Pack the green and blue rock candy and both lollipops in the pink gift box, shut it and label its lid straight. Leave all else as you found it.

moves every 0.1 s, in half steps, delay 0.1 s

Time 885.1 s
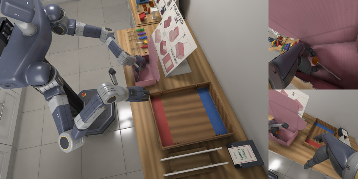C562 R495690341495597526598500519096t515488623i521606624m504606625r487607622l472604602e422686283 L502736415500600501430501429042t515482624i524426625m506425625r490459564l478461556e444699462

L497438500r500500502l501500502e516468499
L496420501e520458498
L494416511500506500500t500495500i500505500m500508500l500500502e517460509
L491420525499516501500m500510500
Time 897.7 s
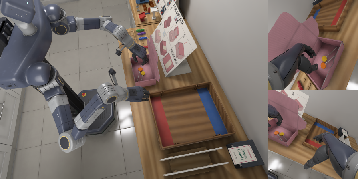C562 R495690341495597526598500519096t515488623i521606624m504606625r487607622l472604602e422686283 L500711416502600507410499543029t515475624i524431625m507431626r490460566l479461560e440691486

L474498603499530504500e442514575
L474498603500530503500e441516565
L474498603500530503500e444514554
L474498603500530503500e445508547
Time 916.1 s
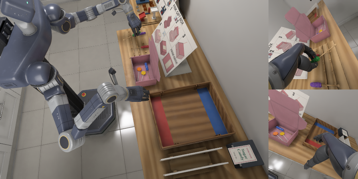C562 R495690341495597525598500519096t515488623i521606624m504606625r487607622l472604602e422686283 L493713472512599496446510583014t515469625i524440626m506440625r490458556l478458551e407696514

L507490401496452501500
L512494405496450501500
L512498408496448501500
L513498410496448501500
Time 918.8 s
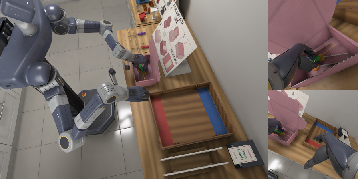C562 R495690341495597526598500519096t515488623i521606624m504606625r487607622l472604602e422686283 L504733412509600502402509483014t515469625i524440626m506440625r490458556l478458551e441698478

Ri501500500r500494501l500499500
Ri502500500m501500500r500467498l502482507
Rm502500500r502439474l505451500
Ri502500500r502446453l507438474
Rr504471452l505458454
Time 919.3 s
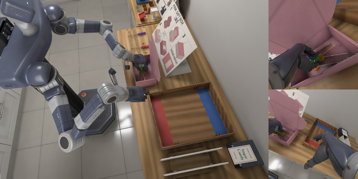C562 R495690341495597526598500519096t515488623i523605624m506606625r489546596l475553601e422686283 L504733412509600502402509483014t515469625i524440626m506440625r490458556l478458551e441698478

Rr502494474l503487462
Rr500499492l501500483
Rr500500495l501500494
R506498509503500500500t500507501i500490501m500492500l500500496 Lt502493498i499504499m500502499
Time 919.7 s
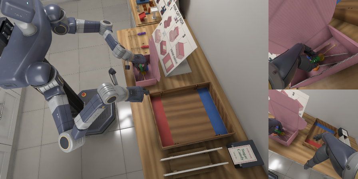C562 R495690341495597526598500519096t515488623i524605624m506606625r490540569l479539562e422686283 L504733412509600502402509483014t515469625i524440626m506440625r490458556l478458551e441698478

R525496520507500502500t500512501i500485501m500488500 Lt500499500i500501500m500501500
R547494535513500504500t500512501i500487500m500488500l500500499 L499488501t500501500i500499500m500499500
R566492548517500506500t500512500i500489500m500488500 L496464501t500502500i500497500m500497500
R577492557520500506500t500513500i500488500m500488500e564488541 L493442501t500503500i500496500m500496500
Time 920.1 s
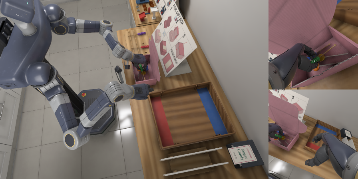C562 R505689348492594534598502519074t515502624i524588625m506592625r490540566l479539560e431685288 L504729412509600502402509483018t514471625i524438626m506439625r490458556l478458551e441696478

R580490559523500506500t500513500i500488500m500488500e563486545 L493424501t500506500i500491500m500493500r500501502l500501501
R577490559523502506500t500512500i500488500m500488500e559490549 L490416510494500500500i500493499m500494500r500503503l500500503
R575490558521502505500t500511500i500489500m501488500e560490556 L485416528486502500500t501502499r500501506l500501504
R567490552518500505500t500510500i500495500m501489500e550488552 L482424548477502502500i500499499m500498500r500501504l501502506
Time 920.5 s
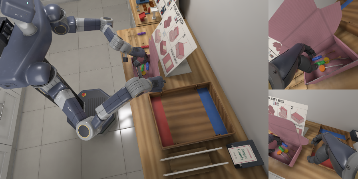C562 R523687361487586549598504519042t515517624i524573626m506576625r490540566l479539560e444682299 L502712414509600497402509483031t515476625i524430625m506432625r490460559l478459554e443690481

R549492539514500503500t500503500i500496500m500495500 L482438565469502502500r500500503
R528496523508502500500t500503500m500497500 L479448573465502501500r500500502l500500502e448522570
R510496510 L477452575463504502500r500500502l500500502
R500496503t501509498i499495499m500494498r500501498l500500498 L479452573463504502500r500500502
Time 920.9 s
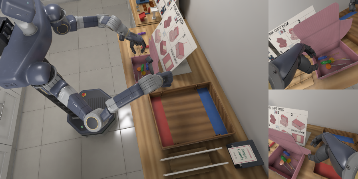C562 R530686367485582555598505520032t515523624i524569626m507570625r490540566l479539560e449681305 L498699428508596471401503484030t515476624i524430625m506431625r490460563l478460558e432694495

Rt500502500i500501500m500499500r500501500l501500500 L483452575463502502500r500500502
Ri500501500m500501500 L497454575466502502500r500500502
Rr500500501l500500501 L523458575469502502500
L550466566476502501500l501501500e497488511
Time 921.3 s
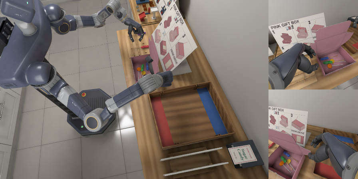C562 R530686367486582555598504519029t515525624i524569625m507569625r490540566l479539560e449681305 L499689444506585447401497485030t515476624i524430625m506431625r490460566l478460559e423699501

L573480549487502501500e520470500
L577488531e533466491
L559494515
L535496508
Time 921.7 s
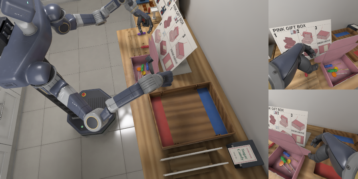C562 R531686367486582555598504519029t515525624i524569625m507569625r490540566l479539560e449681305 L514686452504582442401495487030t515476624i524430625m506431625r490460566l479461559e428693500

hold
L500498500
hold
hold
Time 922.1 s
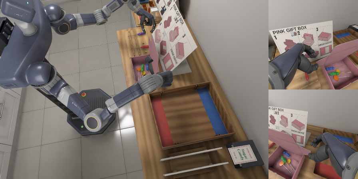C562 R530686367486582555598504519029t515525624i524569625m507569625r490540566l479539560e449681304 L516686452504582443401496486030t515476624i524430625m506431625r490460566l479461559e429692500

hold
hold
L497500497
hold
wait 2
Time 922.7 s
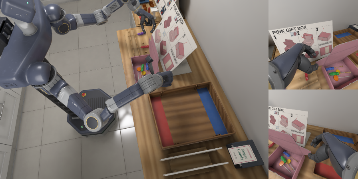C562 R530686367486582555598504519029t515525624i524569625m507569625r490540566l479539560e449681304 L516686452505582443401496486030t515476624i524430625m506431625r490460566l479461559e429692500

R497510506 L500510494
R496520513501500501500 L502520487
R495526518 L502526482
R495526518 L502528482
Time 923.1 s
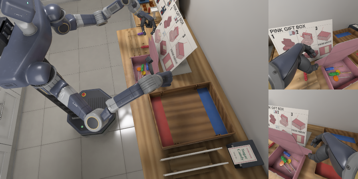C562 R530690370485582556598505519029t515525624i524569625m507569625r490540566l479539560e449683305 L517690450505582443401496486030t515476624i524430625m506431625r490460566l479461559e429694498

R495526518 L502528482
R494524517 L502524482
R493520515 L500520483
R496516513 L499516487
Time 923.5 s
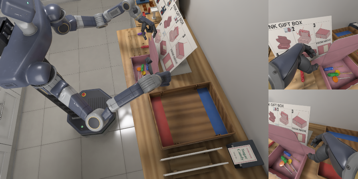C562 R529695373485582556598505519029t515525624i524569625m507569625r490540566l479539560e448687306 L518696446504582443401496486030t515476624i524430625m506431625r490460566l479461559e429698496

hold
L499502499
Rt500505500i500496500m500496500 Lt500497500i500503500m500504500
Rt500506500i500495500 Li500504500m500505500
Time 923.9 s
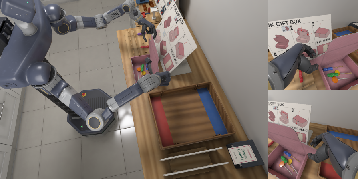C562 R529696374485582556598505519028t515526624i524568625m507568625r490540566l479539560e448688307 L518697445505582443401496486029t515475624i524431625m506432625r490460566l479461559e429699496

R497500500i500495500m500495500 Lt500497500m500505500
Rt500505500i500495500m500495500 Lt500497500i500504500m500505500
Rt500504500i500495500m500495500 Li500504500m500505500
Rt500504500i500495500m500495500 Lt500497500i500504500m500505500
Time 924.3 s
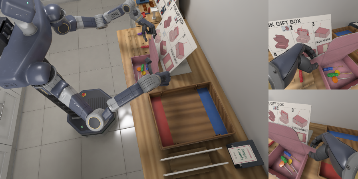C562 R529697374485582556598505519014t515533625i524561625m507562625r490540566l479539560e448688307 L518697445505582443401496486019t515471624i524436625m506439625r490460566l479461559e429699496

Rt500505500i500495500m500495500 Lt500497500i500504500m500505500
Rt500505500i500495500m500495500 Li500504500m500505500
Rt500505500i500495500m500495500 Lt499497500i500504500m500505500
Rt500505500i500494500m500495500 Lt499497500i500504500m500505500
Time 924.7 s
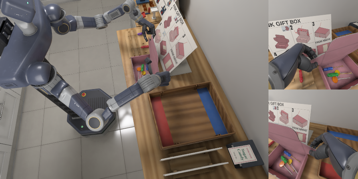C562 R529697374485582556598505519002t515538625i524555626m507556625r490540566l479539560e448688307 L518697445505582443401496486011t515468624i524441625m506445625r490460566l479461559e429699496

Rt500505500m500495500 Lt500497500i500504500m500505500
Rt500503499i499498499m500499499r500500499 Lt500496500i500504500
Rt500507497i499498498m499499498r500500497l501500498 Li500505500
Lt500496500i500505500
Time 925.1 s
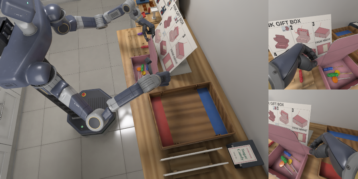C562 R529697374485582556598505519000t515539625i524553626m506554625r490540565l479539559e448688307 L518697445505582443401496486002t515465624i524446625m506449626r490460566l479461559e429699496

Rt501509498i499495499m500495499r500500497l501500497 Lt500499500i499500500m500502499
Rt501508498m500495499r500500497 L497498500t500496499i499501499m500504498r500499498l500499499
Rr500500497l500500497 Lt500495498r500500497l500500497
Lt501494498i500502499m500505498r500500497
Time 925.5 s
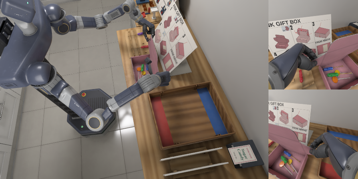C562 R529697374485582556598505519000t515540625i524553626m506553626r490540561l479539556e448688307 L518697445505582443401496486000t515463624i523448625m506449626r490460564l479461558e429699496

Rr500501498l500501498 Lr500500497l501500497
Lr500500497
Lm499505498r500500497l501499498
Rr499501498l500501499 Lr500499498l500499498
hold
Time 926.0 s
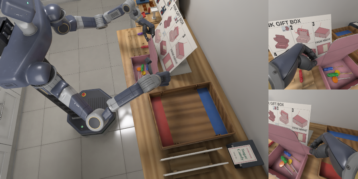C562 R529697374485582556598505519000t515540625i524553626m506553626r490541559l479540554e448688307 L518697445505582443401496486000t515463624i524449624m507450626r490460560l479460554e429699496

R494498500500506500500 L494498500500492500500
R489498500500518497500e488504484 L490498498500480497500r500499499l500499499
R484500498500528497500 L486500497501472496500e489510505
R483498500500534497500 L483498494501468499500
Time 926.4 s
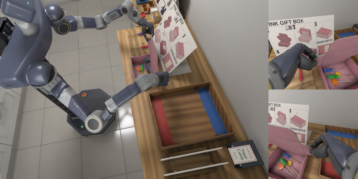C562 R528697374493582557600504507000t515540625i524553626m506553626r490542558l478541553e446689304 L517697445513582444404498474000t515463624i524449624m506450626r490458559l479459553e427700497

R483498503500536500500 L485498493500466500500
R484500504500534503500 L486500491497466503500
R483500505501534507500 L485500490496466504500
R483500508503534509500 L486500488496466507500
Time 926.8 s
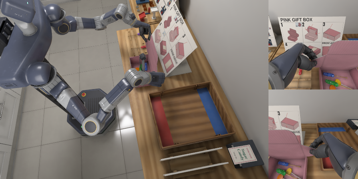C562 R526697374507582557598505480000t514540625i524552626m506554626r490542558l478541553e444690302 L514697444526581448414496449000t514463624i524449624m506450626r490458559l479459553e427702495

R483500508503532509500 L486500486494466508500
R483500511504532510500e511490509 L488500484493468507500
R484500512506532509500e514488512 L488500484491468508500
R483500514506532509500 L488500484491468508500
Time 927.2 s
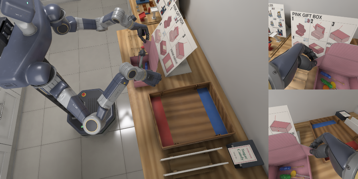C562 R523696375517580557589512456000t515540625i524552626m506554626r490542558l478541553e446688303 L512696442535581452430488429000t515463624i524449624m506450626r490458559l479459553e431701491

R484502515507532510500 L489502483490468507500
R484502515507532510500 L490502484489466505500e520494475
R484502515508532509500 L490502484489466503500e519494476
R486502517510532507500 L489502483489468503500
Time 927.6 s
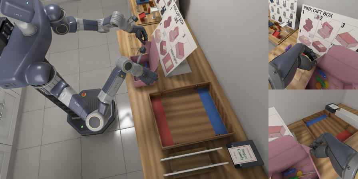C562 R520696377526578556574521436000t515540625i524552626m506553625r490542558l478541553e449688307 L510697439544578456451480415000t515464624i524449624m506450626r490458559l479459553e435700486

R484504518511532506500 L490502481489468503500
R484504518511532503500 L490504481489468500500
R483506517510532502500e514502526 L489504480489468497500
R481506515511532500500e511504523 L488506479489468497500
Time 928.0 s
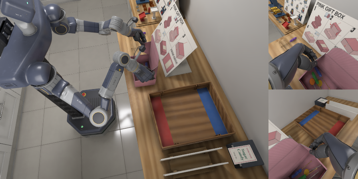C562 R517697380539574554556528422000t515539625i524552626m506553625r490542558l478541553e452689313 L508697435555574462473472408000t515465624i524449624m506450626r490458559l479459553e438701479

R476512515511532497500e507516524 L482512478490468493500
R467520512511530492500e498528518 L474518478492470486500
R460526508510522485500e484538504 L466524480496480482500
R459532504507510479500e471546487 L462532484499490479500
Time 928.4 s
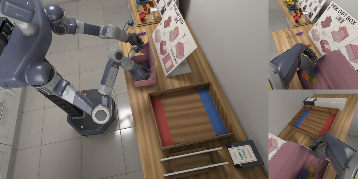C562 R512699382556566550540531414000t514538625i524552626m506554626r490542558l478541553e451694316 L504700432570566471490469405002t515465624i524449624m507449626r490458559l479459553e437705473

R462538498506502477500e459550478 L462538489502496476500
R465544498506500477500t503510497e452552474 L466544491502500476500
R470546498506498477500e444558476 L470546492502502476500e433564506
R473548498505498476500e428570483 L472548494503504475500e419572497
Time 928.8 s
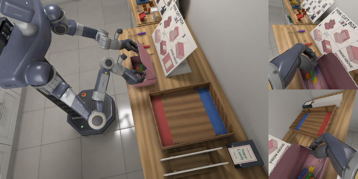C562 R505707381568552552545527415000t514538625i524552626m507554626r490542558l478541553e441705310 L496707430582551474486473405001t515465624i524449624m507449626r490458559l479459553e426717475

R475548500505498476500e421572493 L476546495503502475500e414566494
R480544500505498479500e418566499 L482542495503502477500e414558489
R486532500503498486500e438548502 L487532496503502486500e434540486
Re469522502
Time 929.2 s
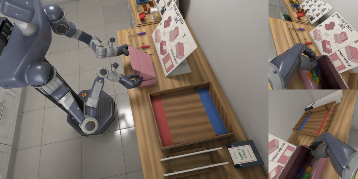C562 R501715381575538554549523416000t514538625i524553626m507555626r490542558l478541553e425719309 L493715429589538474481478404001t515465624i524449624m507449626r490458559l479459553e409729473

Rt504510497m499494497 L499506499
L499502499500502500500
hold
hold
